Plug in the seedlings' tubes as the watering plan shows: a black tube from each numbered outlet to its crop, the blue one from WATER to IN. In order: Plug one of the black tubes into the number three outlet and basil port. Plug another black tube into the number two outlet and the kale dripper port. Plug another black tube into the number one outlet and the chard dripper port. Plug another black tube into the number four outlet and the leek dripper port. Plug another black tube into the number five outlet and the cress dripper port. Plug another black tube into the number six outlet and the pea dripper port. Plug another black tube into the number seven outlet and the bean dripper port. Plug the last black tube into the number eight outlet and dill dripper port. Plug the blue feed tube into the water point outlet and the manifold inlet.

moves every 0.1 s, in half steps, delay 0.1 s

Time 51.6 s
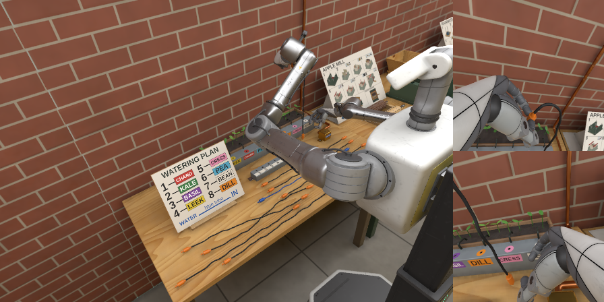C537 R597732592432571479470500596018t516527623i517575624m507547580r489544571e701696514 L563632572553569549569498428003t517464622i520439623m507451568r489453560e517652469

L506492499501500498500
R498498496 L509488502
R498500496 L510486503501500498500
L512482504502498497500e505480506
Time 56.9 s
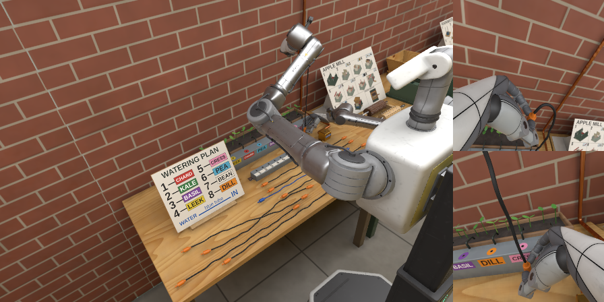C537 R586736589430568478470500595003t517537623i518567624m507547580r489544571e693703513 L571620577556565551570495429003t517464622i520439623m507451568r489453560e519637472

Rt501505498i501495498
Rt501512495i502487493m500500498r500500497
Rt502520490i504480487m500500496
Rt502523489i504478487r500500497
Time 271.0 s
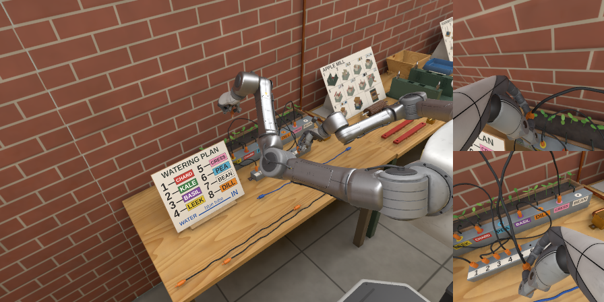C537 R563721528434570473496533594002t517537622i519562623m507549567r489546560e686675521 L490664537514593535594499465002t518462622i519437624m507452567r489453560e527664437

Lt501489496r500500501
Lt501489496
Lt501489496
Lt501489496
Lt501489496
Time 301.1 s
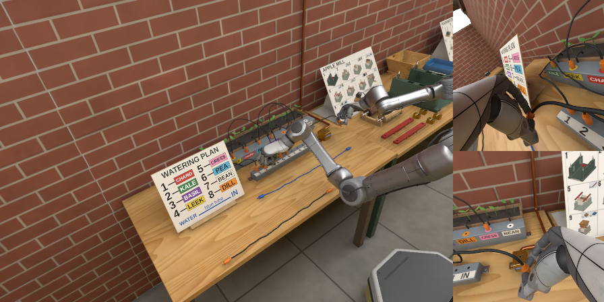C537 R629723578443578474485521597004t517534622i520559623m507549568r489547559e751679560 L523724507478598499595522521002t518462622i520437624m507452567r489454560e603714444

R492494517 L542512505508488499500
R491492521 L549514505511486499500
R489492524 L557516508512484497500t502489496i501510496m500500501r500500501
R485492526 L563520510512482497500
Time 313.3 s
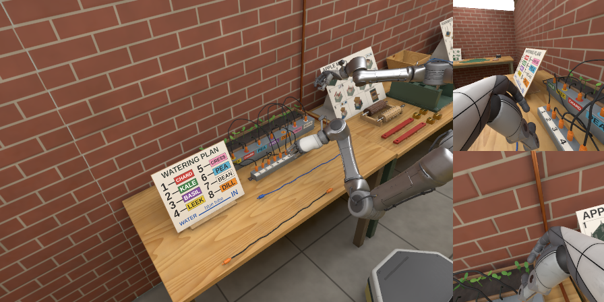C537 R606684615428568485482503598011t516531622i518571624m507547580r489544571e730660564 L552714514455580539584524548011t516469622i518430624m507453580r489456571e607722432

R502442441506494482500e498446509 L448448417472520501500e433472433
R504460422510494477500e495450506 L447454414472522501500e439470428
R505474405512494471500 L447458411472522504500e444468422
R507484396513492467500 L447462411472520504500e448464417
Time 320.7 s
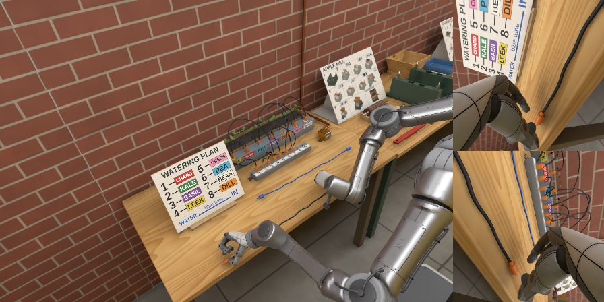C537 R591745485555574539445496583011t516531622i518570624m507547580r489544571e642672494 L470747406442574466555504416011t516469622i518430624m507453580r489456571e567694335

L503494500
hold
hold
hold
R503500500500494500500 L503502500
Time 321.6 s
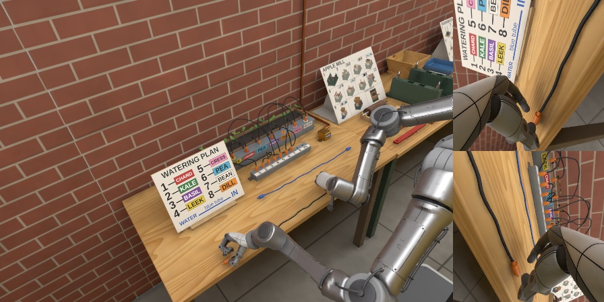C537 R591747485549574546435496576011t516531622i518570624m507547580r489544571e644674496 L470750406443574466555504416011t516469622i518430624m507453580r489456571e567695336

R504524498500490500500e511528496 L503516500
R503522500e509526492 L504514498
R501518498e509526489 L504508498
R501510498e509522492 L503504500
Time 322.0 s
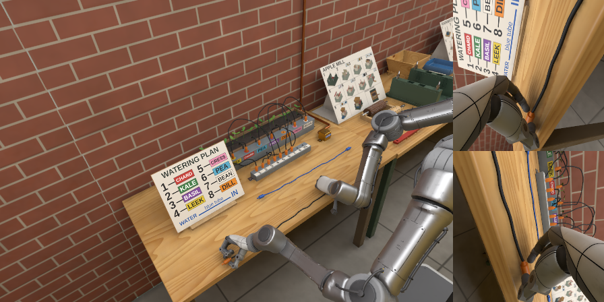C537 R590752485547574548432496573011t516531622i518570624m507547580r489544571e647679495 L470753406442574466554504416011t516469622i518430624m507453580r489456571e568697337

R504504498e506516495
R503502500e505510496
R503502500t500500501e502504497
hold
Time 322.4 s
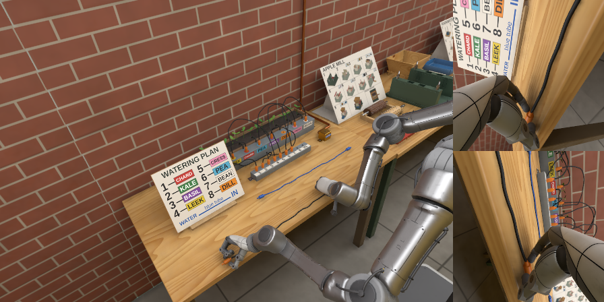C537 R590753485547574548432496573011t517531622i518570624m507547580r489544571e648682495 L470753406442574466554504416012t516469622i518430624m507453580r489456571e568698337

Ri500498500 Lt500498500i500502500
Rt501504501i501495500 Lt501495500i501505500
hold
Rt501505500i501494500 Lt501495500i501506500
Rt501505500i501494500 L501502498t501495500i500506499
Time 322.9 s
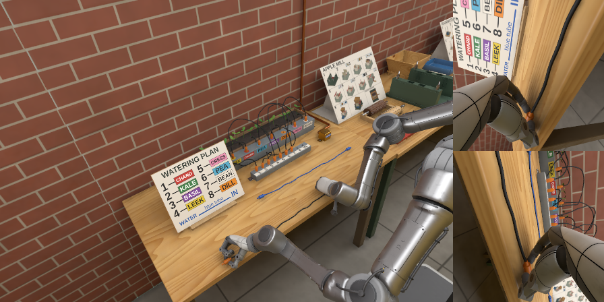C537 R590753485547574548432496573008t517533623i518567624m507547580r489544571e648682495 L470753406442574466554504416006t517465622i519433624m507453580r489456571e568698338

Rt501506500i500494500 Lt501495500
Rt501505500i501494500 Lt500499500i500502499
R506504499500498500500t501504499i501495498 Lt501492497i502509496m500500499r500500498
R504504501t501512495i503487493m500500498r500500498 Lt501484494i503517491m500500496r500500497
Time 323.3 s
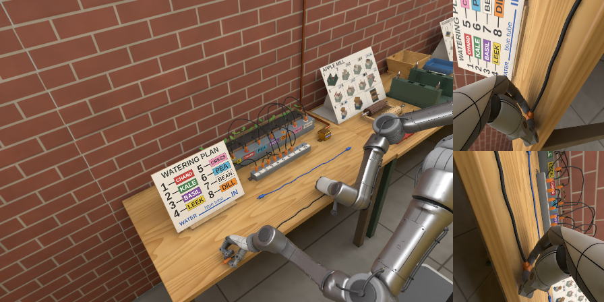C537 R590752485547574549431495572003t517537623i519565625m507547580r489544571e648681495 L470753406442574466554504416002t518462622i519435624m507453579r489456571e568698338

Rt502520491i504479487m500500496r500500497 Lt502478490i505522487r500500497
Rt502523490i504478487r500500497 Lt502478491m500500497r500500497
Rt502523490i503480489m500500497r500500497 Lt502477490m500500497r500500497
Rt502523490m500500497r500500497 Lt502478490m500500497r500500497
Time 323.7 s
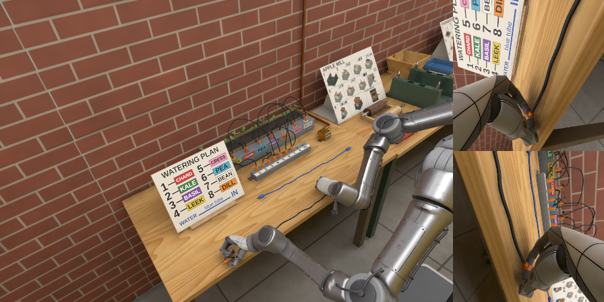C537 R590753485546574549431495572001t517537622i520562623m507547576r489544567e648681495 L470753406442574466554504416001t518462622i519437623m507453575r489456567e568698338

Rt502523490m500500497r500501497 Lt502478490m500500497r500499497
Rt502523490m500500497r500501497 Lt502478490m500500497r500499497
Rt502523490m500500497r500501497 L503500500t502478490m500500497r500499497
R504500498t502523490m500500497r500501497 L503498500t502478490m500500497r500499497
R501494498t502523490m500500497 L504494501t502478490m500499497
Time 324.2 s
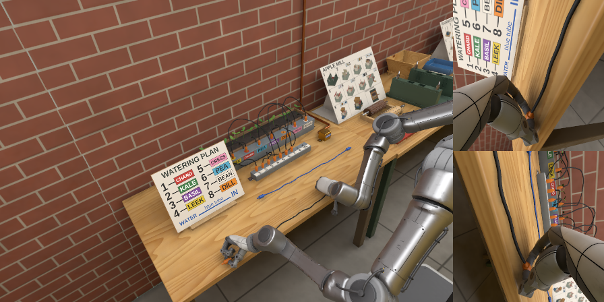C537 R590753485547574549431496572001t517537622i520562623m507547572r489545563e648681495 L470753406442574466554504416001t518462622i519437623m507453571r489455563e568697338

R501486498499502502500t503523490m500501498r500501498 L506486502503500500500t502478490r500499498
R500478500499502504500t502521491i503482491m500501498r500501498 L509478505t502480492i504519490r500499499
R501472506498502506500t502516494i502488494m500501498r500501498 L513472510504500498500t501485494i503514493m500499499r500499499
R499466512495504509500t501511496i501492497m500501498r500501499 L515468517508500496500t501490496i502509496r500499499
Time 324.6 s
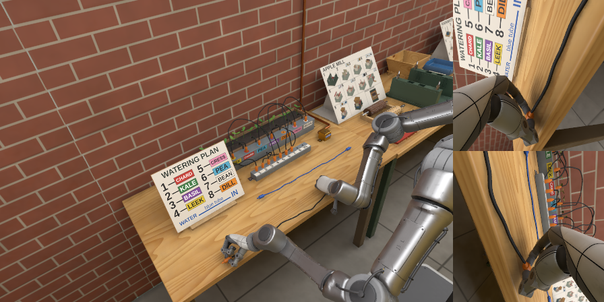C537 R590750485546575548432495573001t517537622i519562623m507548569r489546560e648681496 L471751407442575467554505416002t518462622i519437623m507452568r489454560e568697336

R496460515493504512500t501511496m500501499 L519462525512500494500t501490496
R495454516491506515500t501511496 L525458529513500493500t500490497
R496448522490508520500e508466542 L530452536516502492500t501490497
R496444528489508521500t501511495m500500501e505444549 L534448541520502490500t501490497r500500501
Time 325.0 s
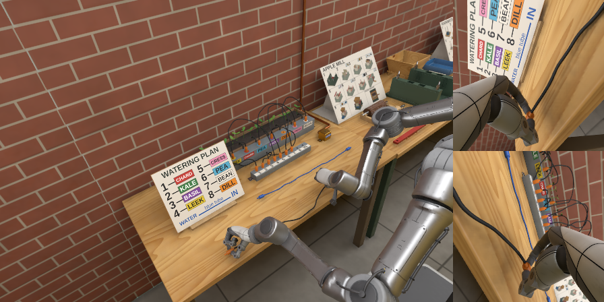C537 R588741488539582541435493576002t517537623i519562624m507549567r489547559e650675506 L475743413446580474554510417002t518462622i519437623m507451567r489453559e567693334

R496442532486508525500t501511495r500500501e511440554 L538444549523500487500t501490496
R495440536484510528500t502514495i502489495e523456555 L541444554524500485500t501490496
R495440539482512529500t502513495i502491495 L545442560527502485500t501490496
R496442538484512531500t502514495i502490495 L547444564526502482500t501490496
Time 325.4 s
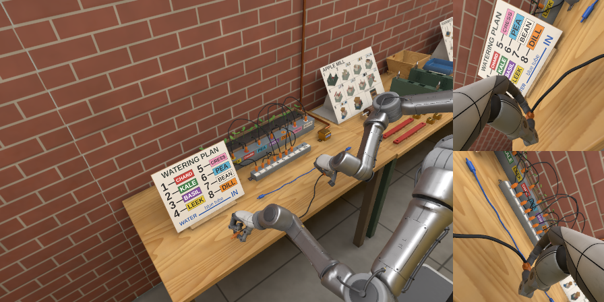C537 R586731494527591532441489580002t517537622i519562623m507549568r489547560e654667515 L482733423452587487555518418002t518462622i519437623m507451567r489453560e565691334

R496440538484512531500t502512495i502491496 L550444566526502482500t501488496i501510495
R495440539484510531500t502515494i502488495 L549444568526502482500t501490496i501509496
R497442540484510531500t502517493i502486493 L549448568525500481500t501490496
R500444540484512531500t502515494i502488494e545492540 L550450569522500481500t501490496e478502531
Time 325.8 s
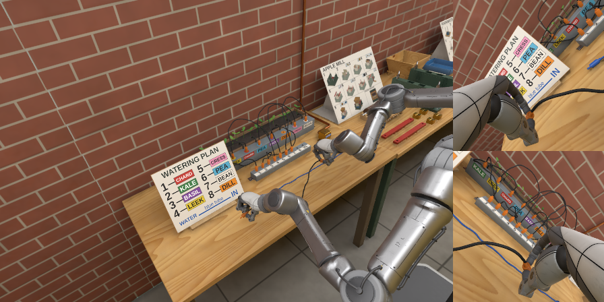C537 R584717503504598517452487587002t517537622i519562623m507549568r489547560e666664528 L494720440465594507557527423002t518462622i519437623m507451567r489453560e562691338

R501446541483512532500t502513494i502490495r500500499e548494539 L552452570520502480500t501490496e478504536
R506450542483510532500t501511496i501492497e553500536 L552454570519502482500t501487495i502511495e479512544
R510452546483510532500t501512495i501491496e559506535 L554458571517500481500t501488496
R515454547483512532500t501511496i501492497 L554460574516498482500t501488496i502510496
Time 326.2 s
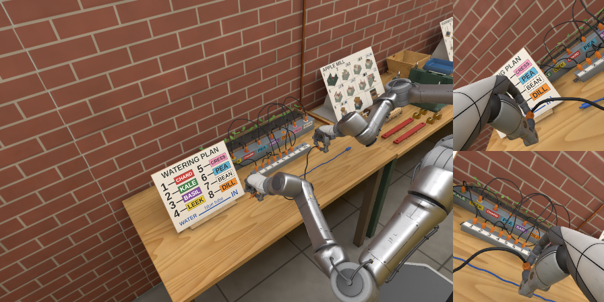C537 R583707510485599506461488591002t517537622i519562623m507549568r489547560e674663535 L504712454477595520560530426002t518462622i519437623m507451567r489453560e559693344

R518456549484512531500t502512495i502491496r500500501 L556462575515498484500t501486494i502512494
R521460549484510531500t502512495 L556466575515498484500t502484494i503515493
R525462549483510532500t501511496 L556470575513496483500t501482492i503517491
R528464552483510532500t501512495e577520521 L557476577512496484500t502480491i504519490
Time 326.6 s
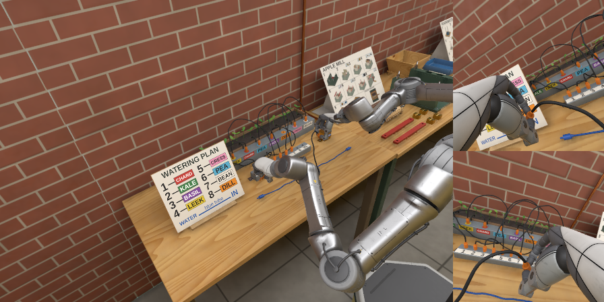C537 R585697522460591495472493596002t517537622i519563624m507549568r489547560e692667543 L517704473491594532566530431002t518462622i519437624m507451567r489453560e556699362

R531466554483512532500t501512495e577518518 L559478578511494486500t502477489i504521488
R533466553483512532500t502511496 L558482579511494486500t502477489
R533468553483510532500t502513495i501489495 L558486579510492487500t502479491i504519490
R531466554483510532500t502512495i501491496 L559488581509490489500t502478490i503521488
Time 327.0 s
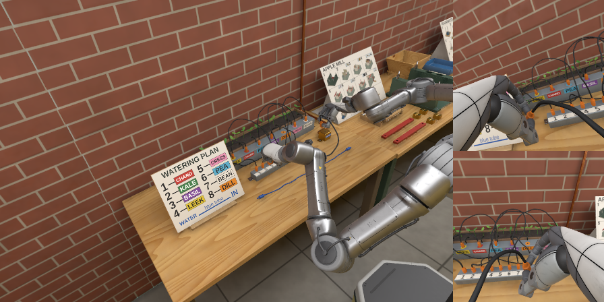C537 R590689533439578488481500598002t517537622i519563624m507549568r489547560e709672545 L529700490500592539573527437002t518462622i520437624m507451567r489453560e557706381

R531468554483512532500t502515494i502488495 L560492579510488490500t502480491i503519490
R533468553483512532500t502514494i502490495e564524496 L559496578509488492500t502477489i504521488
R532468550484512531500t501511496i501492497 L559500578509486492500t502478490
R531468552484510531500 L557500577509486495500t502478490
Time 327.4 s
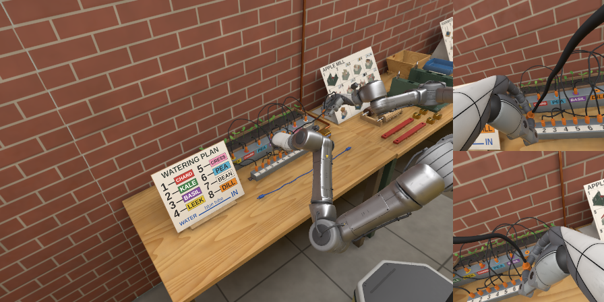C537 R596681545422560485488509599002t518537622i519563624m507549568r489547560e722677545 L542699508503589545580525445002t518462622i520437624m507451567r489453560e563712401

R528470549485510529500 L552502570509486495500t502478490e539516578
R527472544486510527500t502513495i502489495 L548502562508486496500t502480491i503518490e536510568
R522476534489508524500t502512495i502490495 L541504552507488498500t502483493i502515492
R518480529490508520500t502513495i502489495 L534504544507490498500t502485494i503513494r500500499
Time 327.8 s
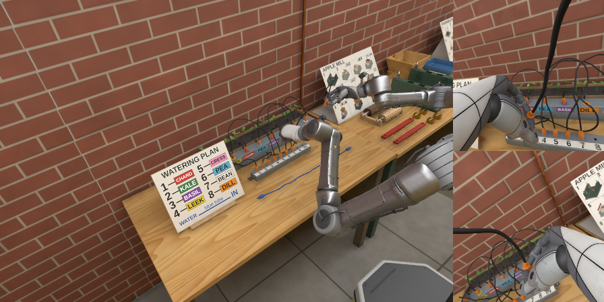C537 R601674555410541485492518598002t517537622i519563624m507549568r489547560e731682542 L553700523501586550586525456002t518462622i519437624m507451567r489453560e571715416

R515482524492506517500t502511495i502492496 L528502536507492498500t501486494i502512494
R511486519495504514500t501511496 L524502528506494499500t501490496i501509496
R507490513495504509500 L517502521503496500500t501490496
R505492509495504506500e506502499 L510500513503496500500t501489496
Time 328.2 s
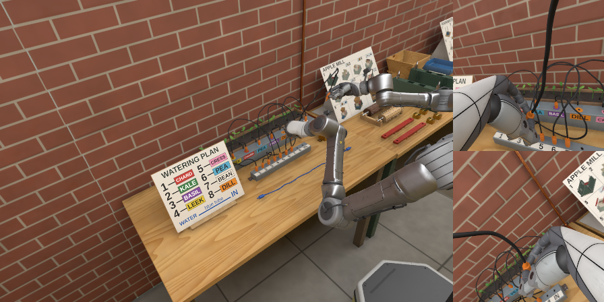C537 R604671560406531486493523597002t518537622i519563624m507549568r489547560e734685541 L558700531499585553589525461002t518462622i519437624m507451567r489453559e576716421

L506500505t501489496
L503498500
R501498496502500501500
hold
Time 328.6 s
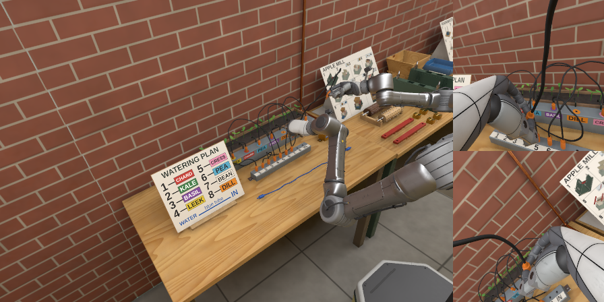C537 R604670562405528487494524597002t518537622i520563624m507549568r489547560e735685540 L559701533499584554589525463002t518462622i519437624m507451567r489453559e578716423

hold
hold
hold
R498498496 L500500497
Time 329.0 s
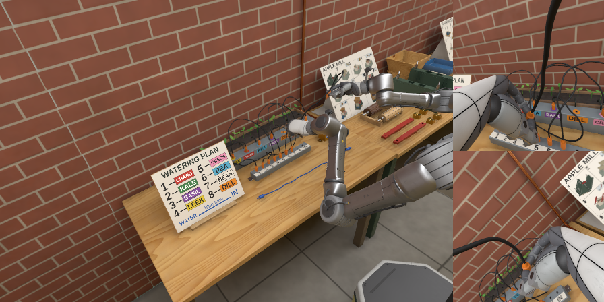C537 R604670562405528487494524597002t518537622i520563624m507549568r489547560e735685540 L559701533499584554589525463002t518462622i519437624m507451567r489453559e577716423

R496496495 L498500496
L498500496
hold
hold
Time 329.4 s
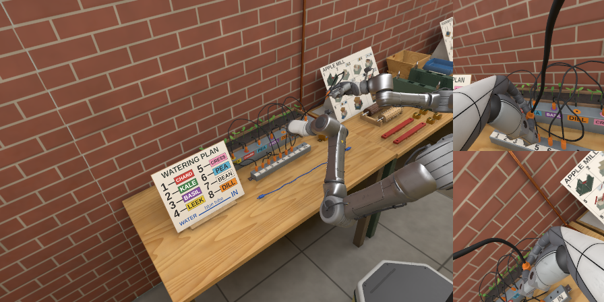C537 R604670561405528487494524597002t518537622i520563624m507549568r489547560e734685540 L559701532499584554589525463002t518462622i519437624m507451567r489453559e577716423

hold
B504507500
B510520500
B517533499
R485502493 Lt501489496r500500501 B522543500
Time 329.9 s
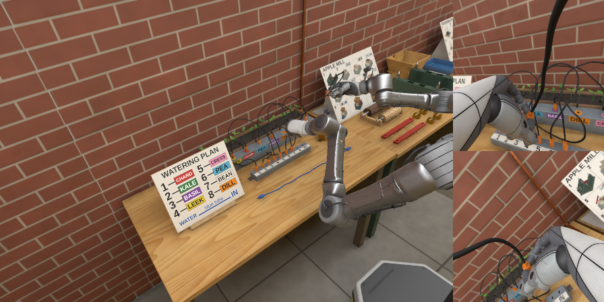C537 R602670561405527487494524597002t518537622i520563624m507549568r489547560e730685540 L556700532498584554589526463002t518462622i519437624m507451567r489453559e573716423

Lt501489496 B524547500
Lt501489496 B523545499
Lt501489496 B519537499
Lt501489496 B513526500
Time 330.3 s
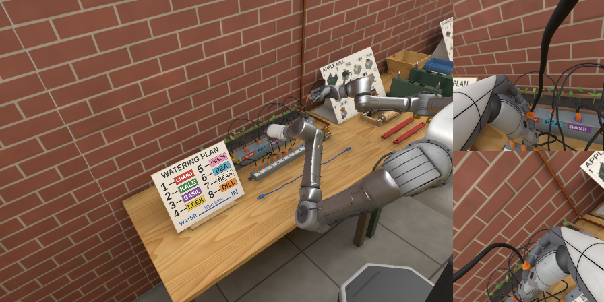C537 R575671558405528487494524597002t518537622i520563624m507549568r489547560e705686537 L530702530499584554589525463002t518462622i519437624m507451567r489453560e548716420

Lt501489495
Lt501489495
Lt501489496
Lt501489496
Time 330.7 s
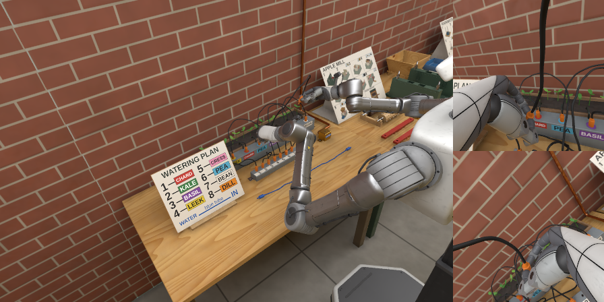C537 R572670558405528487494524597002t518537622i520563624m507549568r489547560e702686537 L527701529499584554589526463002t518462622i519437624m507451567r489453560e545716420

Lt501489496
Lt501489496
Lt501489496
Lt501489496
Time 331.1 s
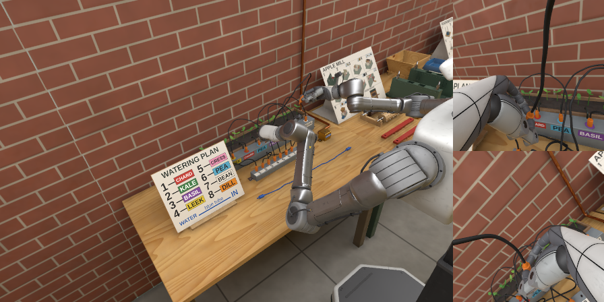C537 R571670558405528487494524597002t518537622i520563624m507549568r489547560e702686537 L526701529499584554589525463002t518462622i519437624m507451567r489453560e545716420

Lt501489496
Rt503511495i501492497 Lt501489496
Lt501489496
Lt501489496e475486496
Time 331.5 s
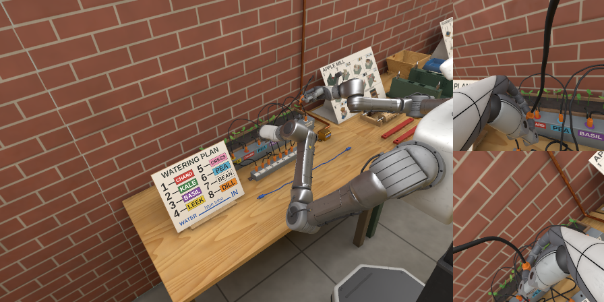C537 R572670558405528487494524597002t518538622i520563624m507549568r489547560e702686537 L527701529499584554589525463002t518462622i519437624m507451567r489453560e545716420

L501496498t501489496e432458483
Lt501488495e407434477
Lt501486494i502512494e403420479
Lt501483493i503514493e408412482
